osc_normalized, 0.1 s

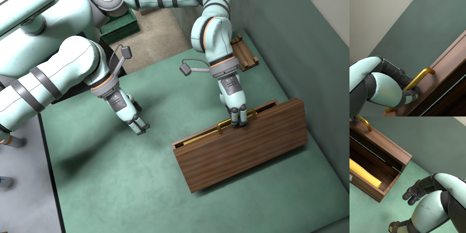R 524 51 133, 13 21 -97, 94 -35 5, 41, tips 12 13 105, 18 66 105, 4 66 105. L 696 207 153, 41 -13 -90, -85 30 -43, 0, tips 13 -37 104, 20 -42 105, 5 -41 105. Base. Camera 764 22 700, -30 15 -94, 67 74 -10

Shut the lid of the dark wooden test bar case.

[0.000, 0.000, 0.000, 0.000, 0.000, 0.000, -0.01, 0.000, 0.000, 0.000, 0.000, 0.000, 0.000, 0.000, 0.000, 0.000, -0.066, 0.021, -0.080, -0.008, -0.013, 0.001, 1.00, 0.000, -0.024, -0.008, 0.001, 0.016, -0.002, -0.003, 0.012, -0.008, 0.000, 0.000, 0.000]
